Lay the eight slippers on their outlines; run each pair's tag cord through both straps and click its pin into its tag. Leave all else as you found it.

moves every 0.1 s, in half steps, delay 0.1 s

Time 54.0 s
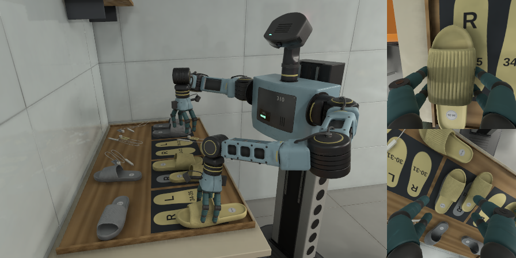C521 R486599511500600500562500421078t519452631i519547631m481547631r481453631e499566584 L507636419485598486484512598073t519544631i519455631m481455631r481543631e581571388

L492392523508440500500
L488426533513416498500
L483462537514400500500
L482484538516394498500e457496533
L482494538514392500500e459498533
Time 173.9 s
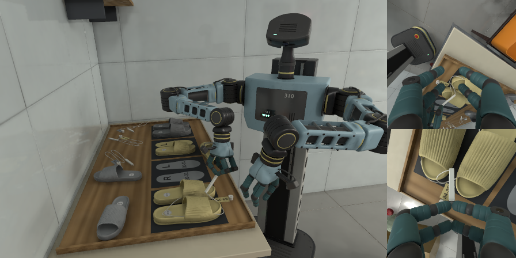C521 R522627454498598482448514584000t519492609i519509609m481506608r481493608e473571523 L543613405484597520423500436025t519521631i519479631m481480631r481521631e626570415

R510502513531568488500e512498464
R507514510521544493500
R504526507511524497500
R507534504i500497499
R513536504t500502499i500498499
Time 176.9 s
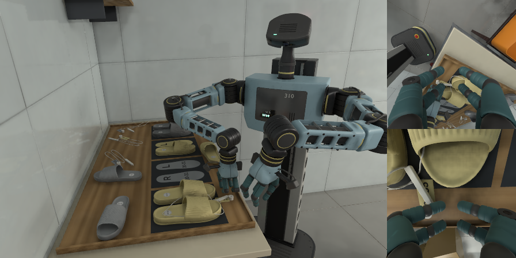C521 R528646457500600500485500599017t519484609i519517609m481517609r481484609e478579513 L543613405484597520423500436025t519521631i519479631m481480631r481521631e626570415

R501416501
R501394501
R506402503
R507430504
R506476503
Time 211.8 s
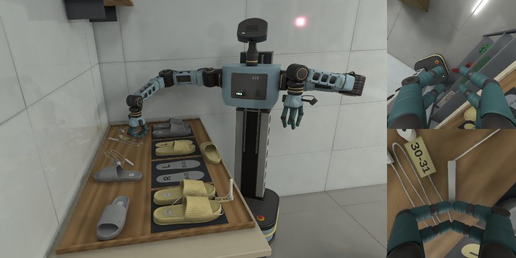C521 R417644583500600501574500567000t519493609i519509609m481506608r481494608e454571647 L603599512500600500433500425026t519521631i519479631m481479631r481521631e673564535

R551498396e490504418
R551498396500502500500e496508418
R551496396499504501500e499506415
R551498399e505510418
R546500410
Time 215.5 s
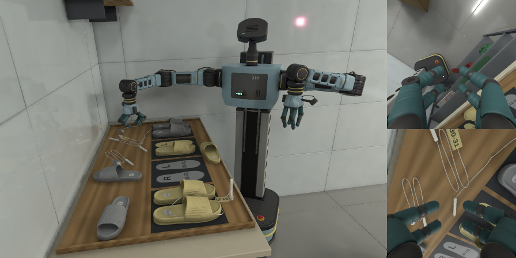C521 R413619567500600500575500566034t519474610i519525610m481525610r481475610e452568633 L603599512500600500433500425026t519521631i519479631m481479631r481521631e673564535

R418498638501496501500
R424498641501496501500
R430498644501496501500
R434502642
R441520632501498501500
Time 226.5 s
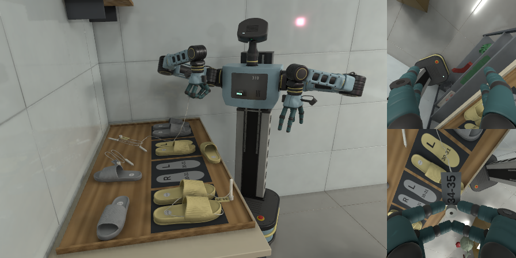C521 R502581552500600500573500568016t519484609i519516609m481506608r481494608e459547612 L602599511500600500432500426112t519566631i519434631m481434631r481566631e672564533

B504512468
B504514461
B505517455
B506519449
B507521443
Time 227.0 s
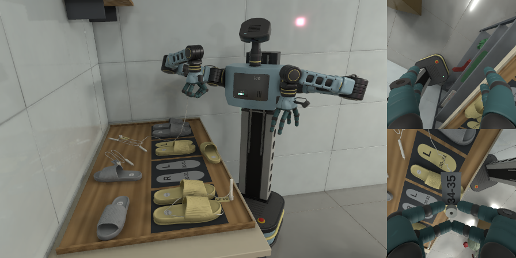C521 R499581558500600500581500558016t519484609i519516609m481506608r481494608e464547623 L592599505500600500424500436112t519566631i519434631m481434631r481566631e665564518

B507522438
B508524433
B509526429
B509527425
B509528422
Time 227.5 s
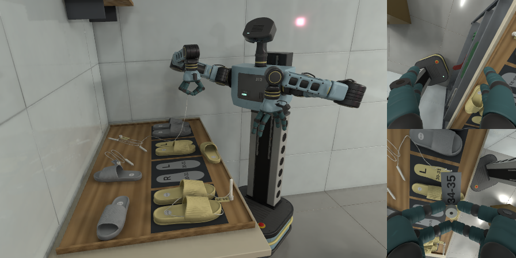C521 R494581571500600500593500537016t519484609i519516609m481506608r481494608e476547642 L573599497500600500411500455112t519566631i519434631m481434631r481566631e647564493

B510529419
B511530417
B511530416
B510531415
B510531414
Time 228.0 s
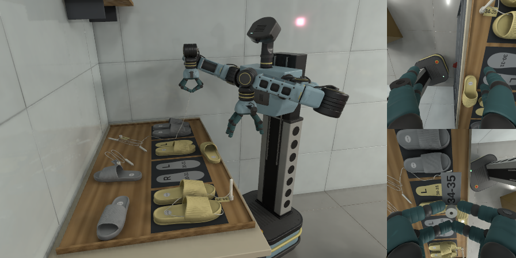C521 R493581588500600500600500508016t519484609i519516609m481506608r481494608e497547661 L546599494500600500401500484112t519566631i519434631m481434631r481566631e615564468

B511531414
B511531415
B511530416
B510529418
B510528421
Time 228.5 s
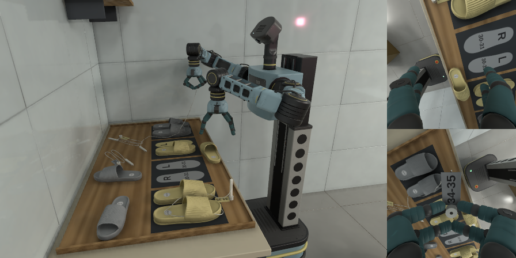C521 R498581605500600500597500476016t519484609i519516609m481506608r481494608e524547674 L519600500500600500401500516112t519566631i519434631m481434631r481566631e576564453

B509527425
B509526428
B508525432
B507523437
B506521442
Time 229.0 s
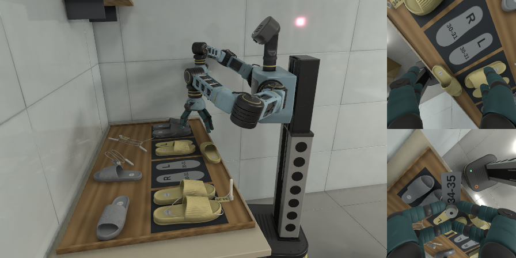C521 R506581619500600500587500450016t519484609i519516609m481506608r481494608e551547678 L497599512500600500409500542112t519566631i519434631m481434631r481566631e540564451

B506519448
B506517453
B505515460
Ri500492495m500496498 B504512466
B503510473
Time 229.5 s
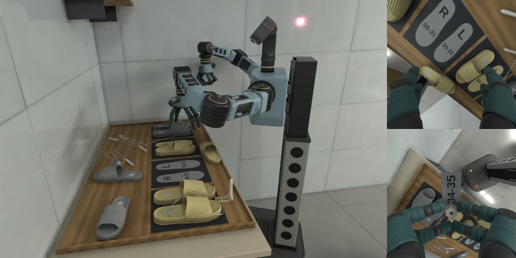C521 R513581626500600500576500435016t519484609i519516609m481506608r481494608e568547676 L485600523500600500419500559112t519566631i519434631m481434631r481566631e515564455

B502507480
B501505487
B500502494
hold
hold
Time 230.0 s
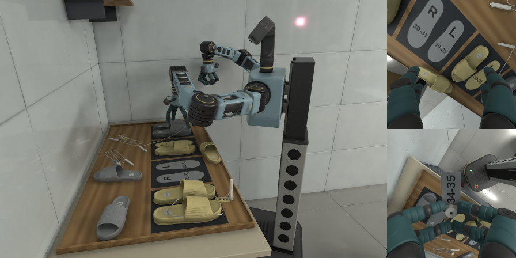C521 R517581629500600500571500430016t519483609i519516609m481506608r481494608e575547674 L481599527500600500423500564112t519566631i519434631m481434631r481566631e507564458

hold
hold
hold
hold
hold
L486506506500518500500t500492500i500508500m500508500r500492500
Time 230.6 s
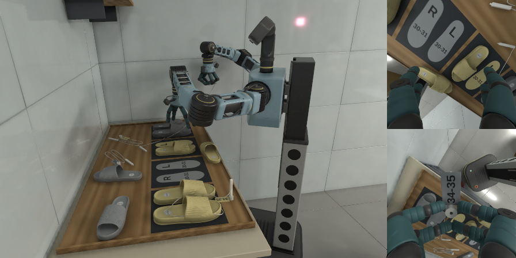C521 R517581629500600500572500430016t519483609i519516609m481506608r481494608e575547674 L481599527500600500423500564112t519566631i519434631m481434631r481566631e507564458

L466514515500538500500t500488500i500512500m500512500r500488500
L439526525500568500500t500488500i500512500m500512500
L418534532500588500500t500489500i500511500m500511500r500490500
L404540538501604501500t500489500i500511500m500511500r500490500
L399542541501610501500t500489495i500511496m500511496r500489498
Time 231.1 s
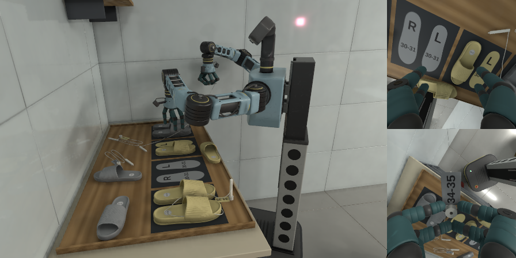C521 R517581629500600500572500430016t519483609i519516609m481506608r481494608e575546674 L471604531501600500453501588087t519551631i519448631m481448631r481553632e503565463

L399544541500612503500t500489489i500511491m500511491r500490494
L397544542501614504500t500484482i500514485m500514485r500488487
L397544542501614504500t500486485i500515484m500515484r500484483
L396548541503614503500t500489489i500513487m500513487r500486485
L400558539500610503500t500491493i500509490m500509490r500490488
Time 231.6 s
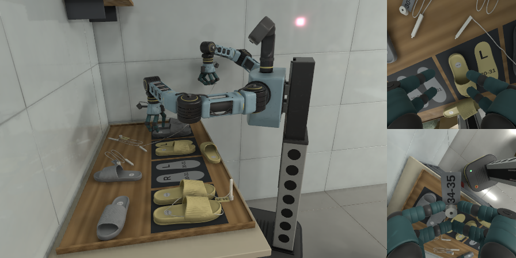C521 R517581629500600500572500430016t519483609i519516609m481506608r481494608e575546674 L449613540501600500532500595045t519529614i519468617m481468617r481533619e495569478

L410568535501600504500t500492497i500508494m500508494r500492493
L439574525501570504500t500491498i500508497m500508497r500492496
L468570513501538504500t500495500i500508499m500508499r500491499
L489548503t500496499i500503498m500503498r500497498
Lt500492495i500510493m500510493r500489493
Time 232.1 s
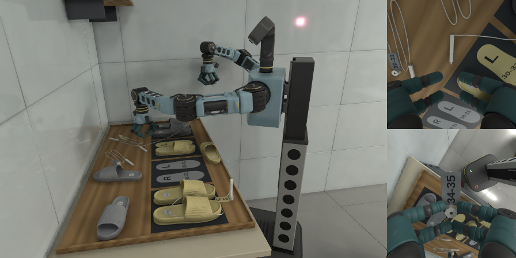C521 R517581629500600500572500430016t519483609i519516609m481506608r481494608e575546674 L434627546501600500577499564021t519518609i519480609m481480609r481520610e491573494

Lt500498499i500504498m500504498r500496498
Lt500495497i500509495m500509495r500491495
Lt500504503i500498503m500498503r500502503
hold
L503510500
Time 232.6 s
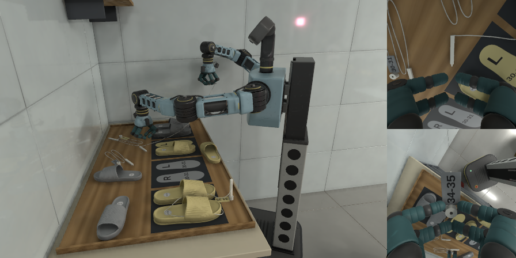C521 R517581629500600500572500430016t519483609i519516609m481506608r481494608e575546674 L434629546500600500577500564009t519513607i519487605m481488605r481513605e491574494

L504528499500502500500
L503550497
L503570497
L501576499
L504568499
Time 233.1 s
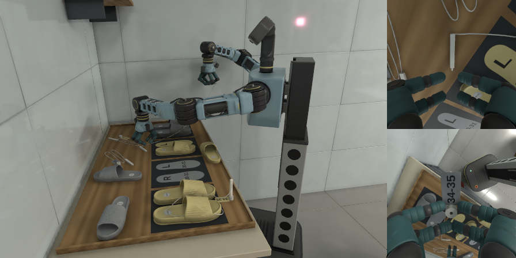C521 R517581629500600500572500430016t519483609i519516609m481506608r481494608e575546674 L434638546501600500578500563017t519517609i519483609m481484609r481517609e491577495

L503550500
L503536500
L503524497
hold
hold
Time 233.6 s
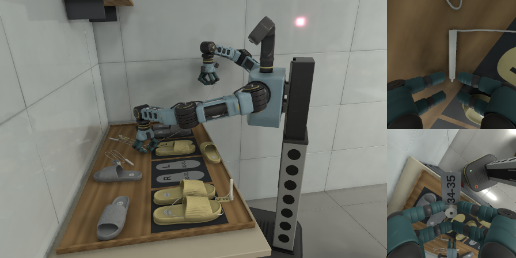C521 R517581629500600500572500430016t519483609i519516609m481506608r481494608e575546674 L434648546500600500578500563017t519517609i519483609m481484609r481517609e492581496

hold
L503498500
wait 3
Lt500495500i500504501m500504501r500495501
hold
Lt500495500i500505500m500505500r500495500
Lt500495500i500505500m500505500r500495500
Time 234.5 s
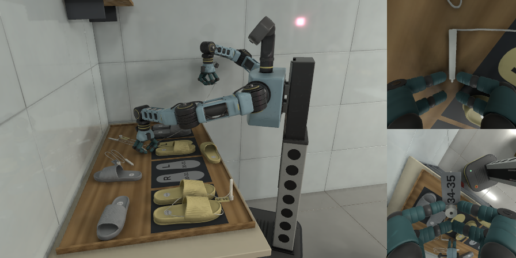C521 R517581629500600500572500430016t519483609i519516609m481506608r481494608e575546674 L434648546500600500578500563012t519514609i519486609m481486609r481514609e492582496

Lt500495500i500505500m500505500r500495500
Lt500495500i500505500m500505500r500495500
Lt500499500i500501500m500505500r500495500
Lt500499499i500501499m500501499r500499499
Lt500499498i500503498m500502498r500498498
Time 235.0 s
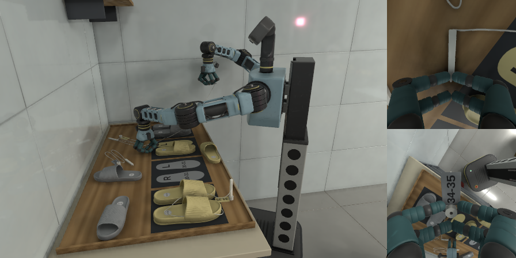C521 R517581629500600500572500430016t519483609i519516609m481506608r481494608e575546674 L434648546500600500578500563001t519508609i519491609m481493609r481507610e492582496

Lt500497498i500505497m500503497r500496497
hold
Li500504498r500497498
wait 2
L501476499
L501446499
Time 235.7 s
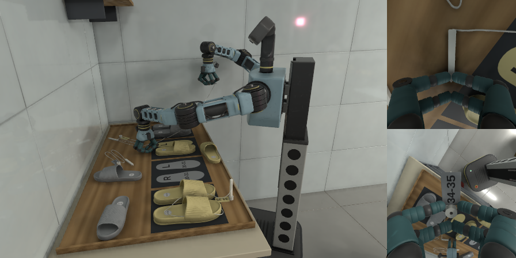C521 R517581629500600500572500430016t519483609i519516609m481506608r481494608e575546674 L434648546500600500578500563001t519508609i519491609m481493608r481506608e492582496

L501404499
L503376500
L503354500
L503346500
L503342500
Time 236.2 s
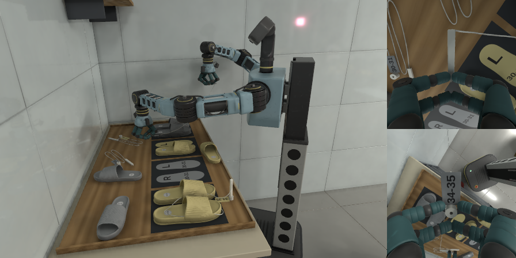C521 R517581629500600500572500430016t519483609i519516609m481506608r481494608e575546674 L434626546500600500578500563000t519508609i519491609m481493608r481506608e491574494

L503342500
L503340500
L508344497
L530352490e510428510
L555370478499500501500e517428472
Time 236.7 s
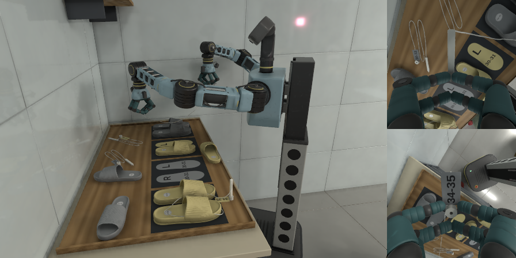C521 R517581629500600500572500430016t519483609i519516609m481506608r481494608e575546674 L434596546500600500578500563000t519508609i519491609m481493608r481506608e491560497

L590406462e527436420
L621448450e540446385
L641482442e549464372
L649498439e552486378
L646504442e551506390
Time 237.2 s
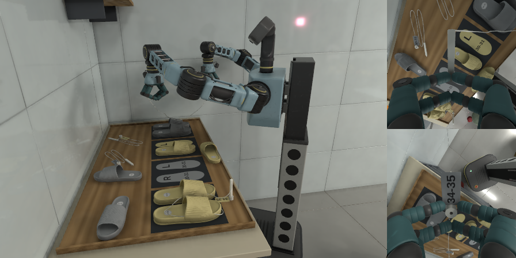C521 R517581629500600500572500430016t519483609i519516609m481506608r481494608e575547674 L455577537497600500578502563000t519507609i519491609m481493608r481506608e497547481

L639504446e547514409
L614504458
L587502468
L552502481t500498499i500505496
hold
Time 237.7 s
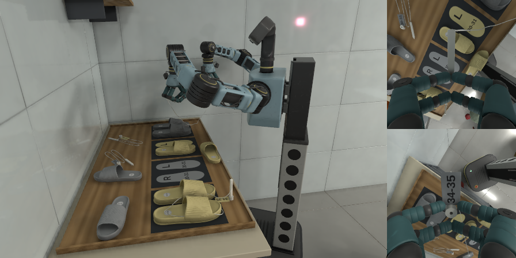C521 R517581629500600500572500430016t519483609i519516609m481506608r481494608e575547674 L479578528498600500578502563000t519507609i519491609m481493608r481506608e507548462

hold
hold
hold
hold
hold
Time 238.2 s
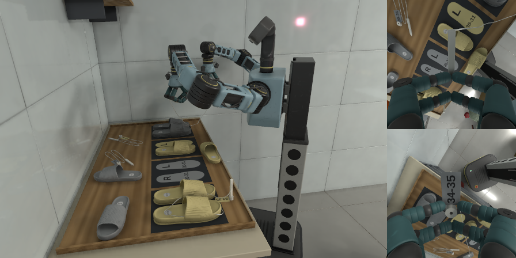C521 R517581629500600500572500430016t519483609i519516609m481506608r481494608e575547674 L481578527499600500578501563000t519508609i519491609m481493608r481506608e508549460

hold
hold
L504500501
hold
hold
hold
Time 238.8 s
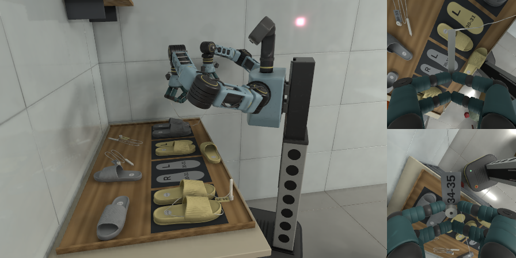C521 R517581629500600500572500430016t519483609i519516609m481506608r481494608e575547674 L481578527499600500578501563000t519508609i519491609m481493608r481506608e508549460

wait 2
B501499496
B504495484
L501498501 B507490467
B511486452
B513483441
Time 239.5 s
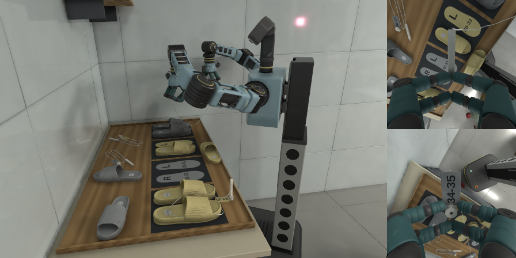C521 R520580633500600500568500427016t519483609i519516609m481506608r481494608e580546677 L479578534499600500581500559000t519508609i519491609m481493608r481506608e503549467

B515480434
B515479432
B514481436
Lt500497498i500504498 B511484445
B509488458
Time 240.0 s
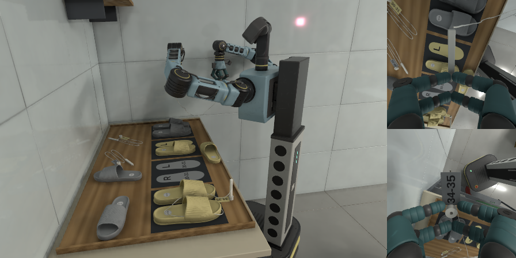C521 R538581663500600500549500413016t519483609i519516609m481506608r481494608e606547690 L475578575500600500592501539000t519508609i519491609m481493608r481506608e483549503

B506492474
hold
hold
hold
hold
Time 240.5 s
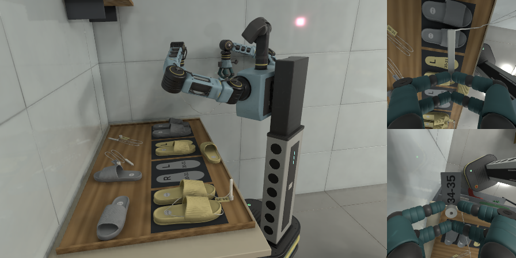C521 R546581671500600500542500409016t519483609i519516609m481506608r481494608e617546693 L477578590499600500595501531000t519508609i519491609m481493608r481506608e478549517

hold
hold
hold
hold
hold
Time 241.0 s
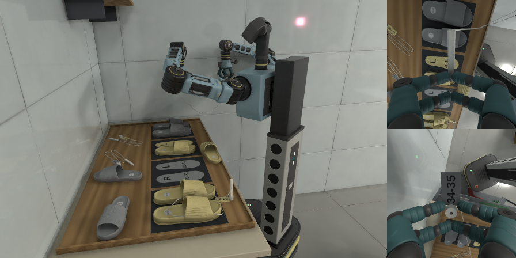C521 R546581671500600500542500409016t519483609i519516609m481506608r481494608e617547693 L477578589499600500595501531000t519508609i519491609m481493608r481506608e478549517

hold
hold
hold
hold
hold
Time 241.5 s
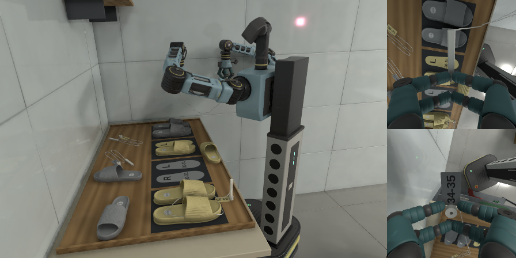C521 R546581671500600500542500409016t519483609i519516609m481506608r481494608e617547693 L477578589499600500595501531000t519508609i519491609m481493608r481506608e478549517

hold
hold
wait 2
R503504497500482500500 L513506515499482499500
R503510494500462500500 L524516535499460499500
R506518491500434500500 L543528562499432496500
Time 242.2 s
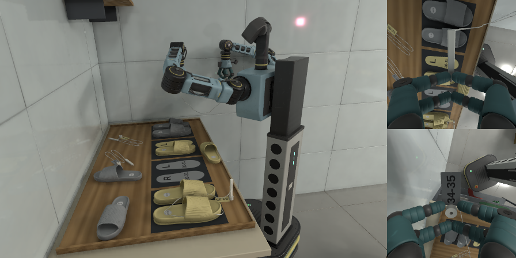C521 R546581671500600500544500410016t519483609i519516609m481506608r481494608e617547693 L477578590500600500594500533000t519508609i519491609m481493608r481506608e477549518

R507524490500414500500 L556538583497412494500
R507530487499398501500 L566544595497398492500e493478585
R507530487500392503500 L571548600497390492500e497478592
R507532484500388503500 L572556601498386493500e503482595
R507530484501388501500 L571566600497386494500e505490595
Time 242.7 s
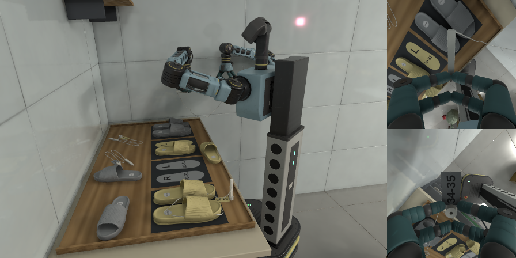C521 R547586669500600500587500451016t519483609i519516609m481506608r481494608e617550694 L488586606504600498558499581000t519508609i519491609m481493608r481506608e476545532

R507530484501388501500 L566590593497396494500e505504592
R507530484500388500500 L556614583500408494500
R507532484500388500500 L539638557501438496500
R504532484499388501500e503514503 L522650535503466497500
R505532483499388501500e503516503 L506642528
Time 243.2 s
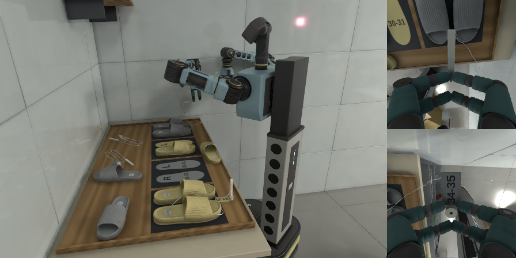C521 R548593666499600500596501530016t519483609i519516609m481506608r481494608e617555695 L500606625509600500491501600000t519508609i519491609m481493608r481506608e476547551

R505530483500388503500e501514501 L498624534503496500500
R507530484501388501500 L494604547
R505530486501388501500 L492588551
R505530486500390500500 L492574548
R505528486499396501500 L492560540
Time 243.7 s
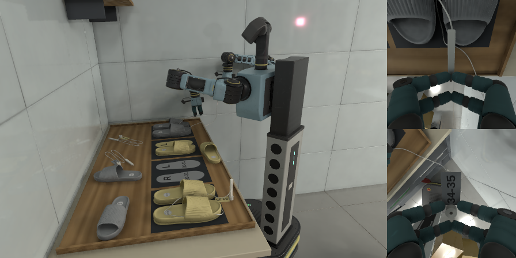C521 R549600663499600499544501590016t519483609i519516609m481506608r481494608e617558695 L500632633510600500485501599000t519508609i519491609m481493608r481506608e477558561

R505522486499414501500 L495538526
R504516490500436500500
R503508491500464500500
R501504496
hold
